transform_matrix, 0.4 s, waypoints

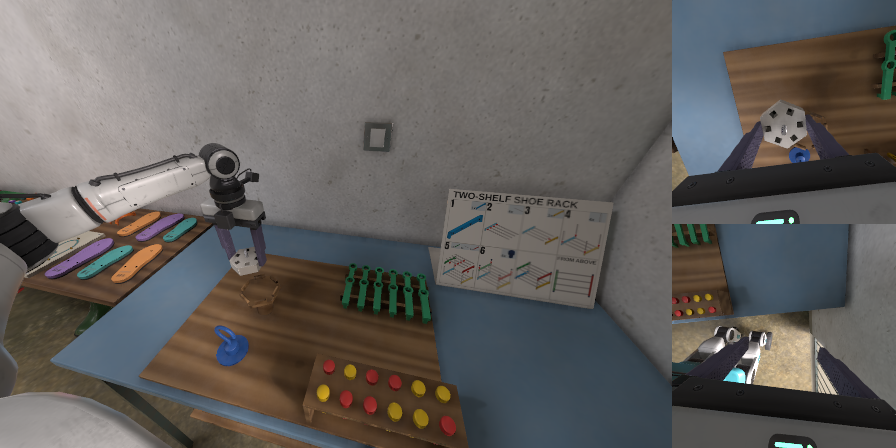R 310 -320 320, 0 0 -100, 0 -100 0, 128. L 445 448 153, 1 1 -100, 25 -97 -1, 75. Base. Camera 150 40 552, 75 37 -55, 44 -90 0
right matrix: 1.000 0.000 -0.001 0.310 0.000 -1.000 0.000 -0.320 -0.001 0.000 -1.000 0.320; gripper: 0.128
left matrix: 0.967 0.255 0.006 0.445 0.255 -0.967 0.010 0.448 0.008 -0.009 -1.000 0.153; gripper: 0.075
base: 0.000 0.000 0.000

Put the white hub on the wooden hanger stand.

right matrix: 1.000 -0.001 0.000 0.310 -0.001 -1.000 0.001 -0.320 0.000 -0.001 -1.000 0.320
left matrix: 0.969 0.246 0.002 0.414 0.246 -0.969 -0.002 0.391 0.001 0.003 -1.000 0.148; gripper: 0.065
